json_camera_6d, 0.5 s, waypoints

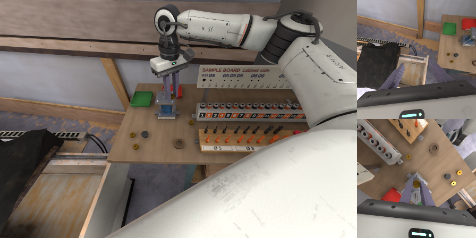R -29 -103 524, 0 64 77, -81 45 -38, 25. L -447 9 206, -14 19 97, 96 -23 18, 85. Base. Head -26 50. Camera 488, 0 -64 -77
{"right": {"position": [-0.029, -0.103, 0.524], "rotation": [0.589, 0.623, -0.515, -0.808, 0.453, -0.376], "gripper": 0.025}, "left": {"position": [-0.447, 0.009, 0.206], "rotation": [-0.253, -0.956, 0.147, 0.957, -0.226, 0.180], "gripper": 0.085}, "base": [0.000, 0.000, 0.000], "head": [-0.462, 0.874]}

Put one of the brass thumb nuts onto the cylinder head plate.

{"right": {"position": [-0.029, -0.095, 0.534], "rotation": [0.589, 0.622, -0.515, -0.808, 0.453, -0.377], "gripper": 0.000}, "left": {"position": [-0.447, 0.010, 0.206], "rotation": [-0.253, -0.956, 0.147, 0.957, -0.226, 0.180], "gripper": 0.085}, "base": [0.000, 0.000, 0.000], "head": [-0.462, 0.873]}
